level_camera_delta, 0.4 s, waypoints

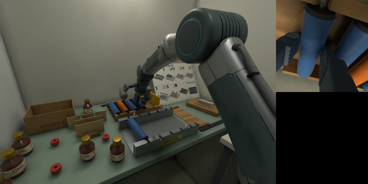R -1 351 708, -17 93 34, -89 1 -46, 38. Base. Camera 377, 1 34 94, 100 -3 0

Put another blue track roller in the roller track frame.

R502502501500500500487
